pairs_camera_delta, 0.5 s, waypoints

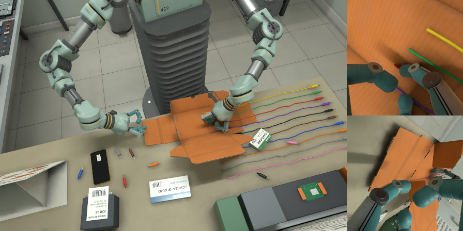R -131 53 989, 77 18 62, 61 -50 -61, 11, tips 0 1 146, 17 10 109, -17 9 108. L 167 37 1034, -38 53 76, 29 -71 64, 10, tips 0 -1 145, 17 -9 108, -17 -10 108. Base. Camera 944, -7 -49 -87

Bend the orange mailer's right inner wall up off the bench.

R: position x=-29 y=+28 z=+33 rotation rx=-3.4 ry=-14.4 rz=+8.3 grip=+1 thumb thumb_x=+0 thumb_y=-1 thumb_z=+0 index index_x=+0 index_y=+1 index_z=+0 middle middle_x=+0 middle_y=+0 middle_z=+1 | L: position x=+0 y=+3 z=+17 rotation rx=+1.2 ry=+0.5 rz=-0.1 grip=+19 thumb thumb_x=+0 thumb_y=+30 thumb_z=+11 index index_x=-1 index_y=+0 index_z=+0 middle middle_x=+0 middle_y=+0 middle_z=+0 | base forward=+0 left=+0 turn_left=+0.0
